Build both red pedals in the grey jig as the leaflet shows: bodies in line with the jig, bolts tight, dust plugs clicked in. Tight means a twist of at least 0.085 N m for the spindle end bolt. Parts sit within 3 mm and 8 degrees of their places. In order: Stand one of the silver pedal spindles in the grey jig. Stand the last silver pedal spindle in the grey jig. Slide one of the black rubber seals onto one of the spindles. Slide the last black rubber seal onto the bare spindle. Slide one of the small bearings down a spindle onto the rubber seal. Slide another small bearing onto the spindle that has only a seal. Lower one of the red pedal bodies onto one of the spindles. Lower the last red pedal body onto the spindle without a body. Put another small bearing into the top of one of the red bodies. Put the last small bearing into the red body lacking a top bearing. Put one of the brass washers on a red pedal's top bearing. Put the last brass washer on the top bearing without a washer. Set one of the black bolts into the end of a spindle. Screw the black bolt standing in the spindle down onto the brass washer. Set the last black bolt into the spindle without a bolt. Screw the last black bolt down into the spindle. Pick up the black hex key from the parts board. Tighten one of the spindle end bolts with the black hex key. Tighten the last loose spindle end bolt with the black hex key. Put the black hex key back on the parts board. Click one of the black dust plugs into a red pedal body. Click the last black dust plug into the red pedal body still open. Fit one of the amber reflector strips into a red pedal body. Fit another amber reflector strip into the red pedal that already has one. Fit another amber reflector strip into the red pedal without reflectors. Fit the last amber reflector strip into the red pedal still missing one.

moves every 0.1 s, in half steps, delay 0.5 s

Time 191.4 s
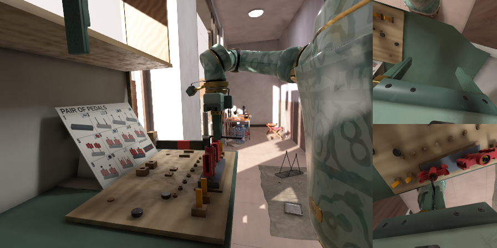C508 R522534392502600500545499589004e550467456 L467489290499600500475500403110e503455229

R480500502500596500500
R480500506500596500500
R480500509500596500500
R484500511502596501500
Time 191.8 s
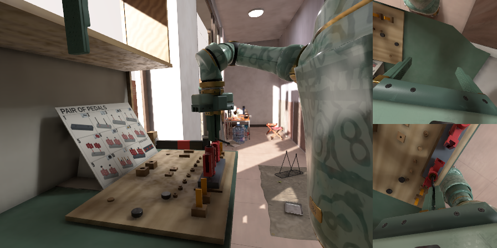C508 R519534389502600501593498536004e547461452 L467489290499600500475500403110e503455229

R486500515502598501500
R488500519500598500500e509484496
R492500521500596500500e510498506
R496500521500596500500e510510514
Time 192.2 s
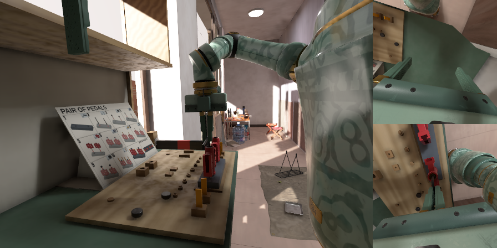C508 R514534389502600500593498464004e546454448 L467489290499600500476500403110e503455229

R501500522500596500500e514512518
R503498521502598501500e514514518
R508498521502598501500e517512518
R512498519500594500500e519514519
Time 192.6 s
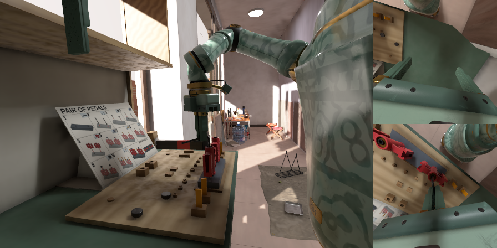C508 R511535392502600500545499411004e547449445 L467489290499600500475500403110e503455229

R512498515500580500500e517514518
R510498511500560500500e513510513
R506498506500532500500e507506507
R503500499500512500500
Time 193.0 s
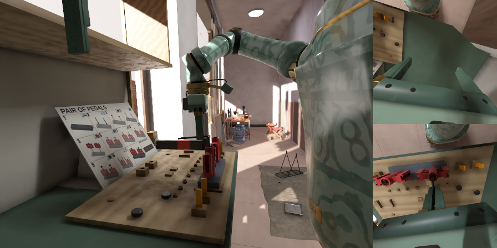C508 R510535397502600500474501403004e550451449 L467489290499600500475500403110e503455229

hold
hold
hold
hold
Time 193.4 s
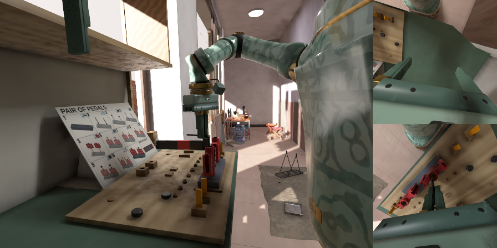C508 R512535400502600500424501435004e553454453 L467489290499600500475500403110e503455229

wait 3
R498502496500482500500
R496500495502468501500
R498494496502476501500
R498486496500484500500
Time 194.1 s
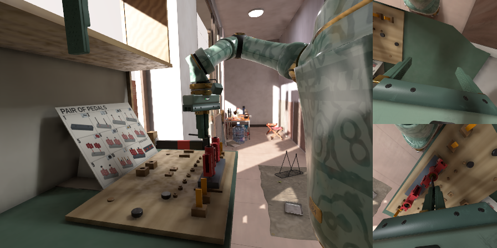C508 R513535400502600500421502439004e553454453 L467489290499600500475500403110e503455229

R495486490500454500500
R492494483500416500500
R492498479500398500500
R493500477500394500500
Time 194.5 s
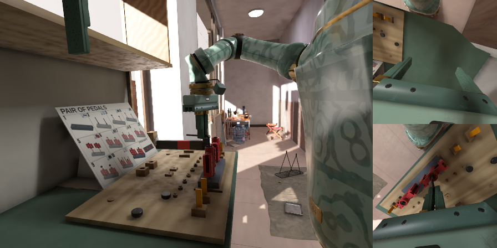C508 R512535400502600501430502428004e553455453 L467489290499600500475500403110e503455229

R500500477500394500500
R506500475500394500500
R512498477500394500500
R514498481500394500500
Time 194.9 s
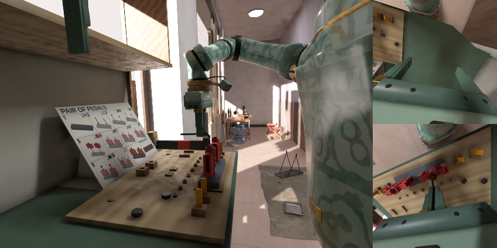C508 R511533397502600501468501405004e551457452 L467489290499600500476500403110e503455229

R517500485500394500500
R522500488500394500500
R524500492500394500500
R524500496500394500500
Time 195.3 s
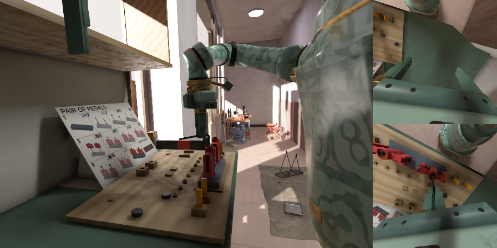C508 R511533392502600501546500411004e546462452 L467489290499600500475500403110e503455229

R523498500500394500500
R525498506500394500500
R524500510500394500500
R520500513500394500500
